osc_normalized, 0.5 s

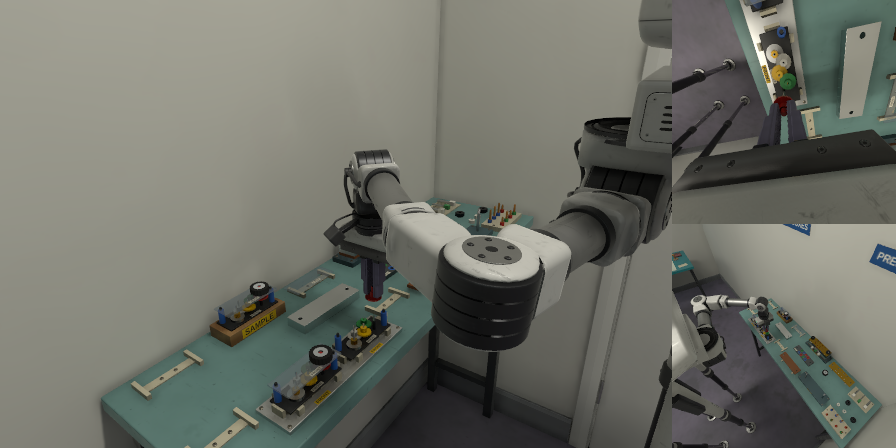R 585 135 910, 1 0 -100, 100 0 1, 11. Base. Camera 160 734 1347, 60 -70 -39, -78 -63 -5

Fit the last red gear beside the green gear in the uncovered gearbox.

[0.001, 0.001, -0.192, 0.000, 0.000, 0.000, 1.00, 0.000, 0.000, 0.000]
